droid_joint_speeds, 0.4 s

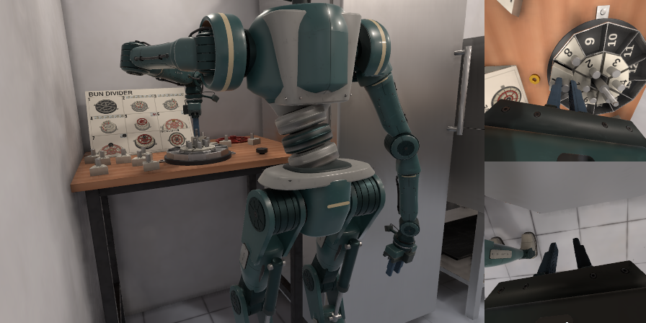R joints -8 29 -57 22 16 16 -138, 77 -428 442, 24 2 -97, 7 -100 0, 30. L joints 94 35 -104 86 -86 78 -55, 519 175 964, 0 0 -100, -96 27 0, 15. Torso joints 440. Base. Camera -743 468 1131, 91 -35 -22, -36 -93 -4

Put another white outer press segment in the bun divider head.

[0.00, 0.00, 0.00, -0.01, 0.00, 0.00, 0.00, 0.72, -0.10, -0.02, -0.03, -0.04, -0.07, -0.10, 0.00, 0.92, 0.000, 0.000, 0.000, 0.000]
